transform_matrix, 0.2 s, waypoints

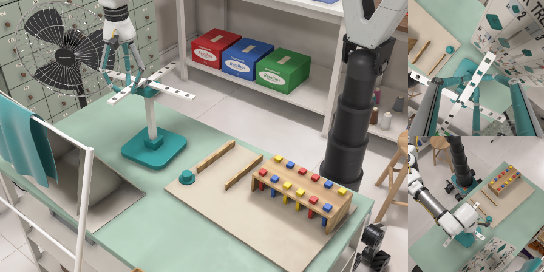R 697 -326 277, 1 1 -100, 31 -95 -1, 27, tips 0 -17 200, 17 12 200, -17 12 199. Base. Camera 1234 598 907, -52 -60 -61, -74 67 -2
matrix: 0.951 0.310 0.011 0.697 0.309 -0.951 0.011 -0.326 0.013 -0.007 -1.000 0.277; gripper: 0.027; thumb: 0.000 -0.017 0.200; index: 0.017 0.012 0.200; middle: -0.017 0.012 0.199
base: 0.000 0.000 0.000

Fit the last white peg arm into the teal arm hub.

matrix: 0.951 0.310 0.012 0.696 0.309 -0.951 0.011 -0.326 0.015 -0.007 -1.000 0.274; gripper: 0.012; thumb: 0.000 0.002 0.193; index: 0.007 -0.002 0.195; middle: -0.009 -0.002 0.195
